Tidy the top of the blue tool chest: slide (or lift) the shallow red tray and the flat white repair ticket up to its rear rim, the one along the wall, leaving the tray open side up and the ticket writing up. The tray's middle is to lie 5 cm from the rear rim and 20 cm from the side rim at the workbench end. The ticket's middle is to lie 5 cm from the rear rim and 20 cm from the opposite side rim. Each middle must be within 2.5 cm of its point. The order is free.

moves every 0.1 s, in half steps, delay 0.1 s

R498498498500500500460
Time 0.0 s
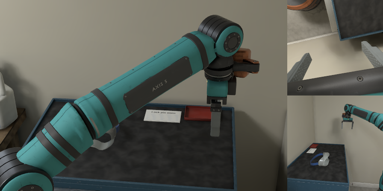C530 R544666509500600500515500599110

R498502511500500500460
R499512531500500500460
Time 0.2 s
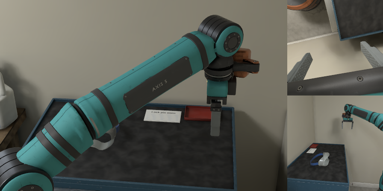C530 R544666509500600500515500599095

R500524559500500500460
R502534584500500500466
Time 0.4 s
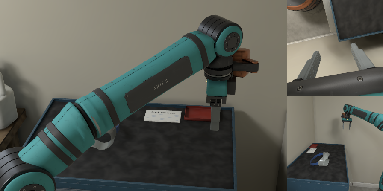C530 R544667512500600500515500599056

R502542602
R503546610
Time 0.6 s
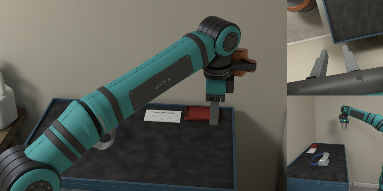C530 R544671521500600500515500599032

R502546614
R502546614
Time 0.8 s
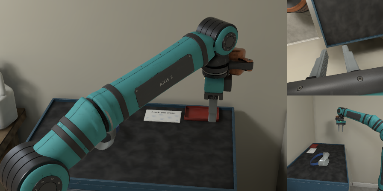C530 R545676531500600499515501599032

R503546616
R504548616
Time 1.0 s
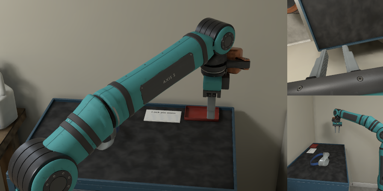C530 R545680542500600499515501599032

R504548614
R502548614
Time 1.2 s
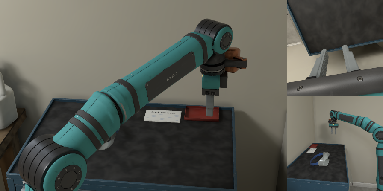C530 R546685553500600499515501599032

R502548614
R503548616
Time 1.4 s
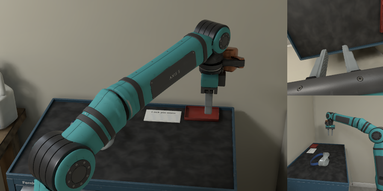C530 R547689563500600499515501599032

R504546616
R503546616
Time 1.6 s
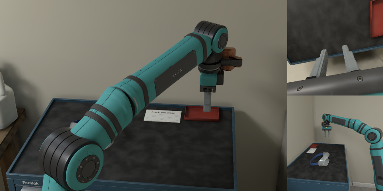C530 R547694574500600499515501599032

R502548614
R502548614
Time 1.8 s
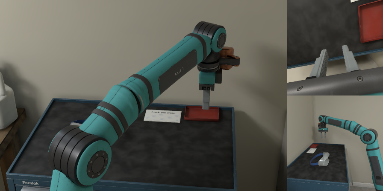C530 R548698585500600499515501599032

R504554612
R503562608
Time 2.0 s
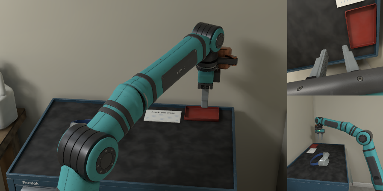C530 R548703595500600499515501599032

R501570590
R500572567
